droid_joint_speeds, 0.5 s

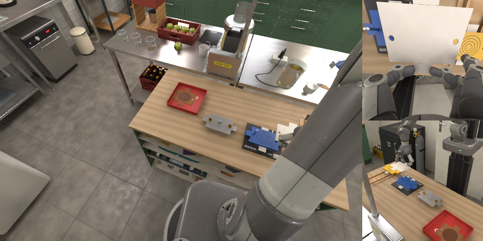R joints 14 29 -22 118 7 41 39, 454 -257 1005, 0 -1 -100, -13 -99 1, 31, tips 0 -29 159, 30 100 174, 0 25 160, -30 100 174. Torso joints 873. Base. Camera 8 175 1729, 53 14 -83, 26 -97 0

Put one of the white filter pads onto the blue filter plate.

[-0.31, 0.04, 0.05, 0.10, 0.10, -0.17, 0.34, 0.89, 0.000, 0.000, 0.000, 0.000, -0.006, 0.003, 0.000, 0.000, 0.000, 0.000, -0.005, 0.003, 0.000, 0.000, 0.000, 0.000]
